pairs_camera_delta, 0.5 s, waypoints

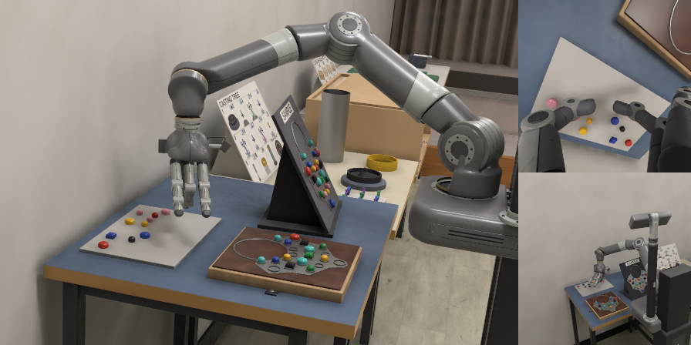R -172 74 1826, -5 98 17, 22 18 -96, 26, tips 0 -26 158, 30 121 161, 0 23 160, -30 124 157. Camera 1525, 8 -95 -29

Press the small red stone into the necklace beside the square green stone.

position x=-70 y=+0 z=+68 rotation rx=-0.6 ry=-0.8 rz=-0.3 grip=-1 thumb thumb_x=+0 thumb_y=+0 thumb_z=+0 index index_x=+0 index_y=+3 index_z=-3 middle middle_x=+0 middle_y=+0 middle_z=+0 ring ring_x=+0 ring_y=+0 ring_z=+1
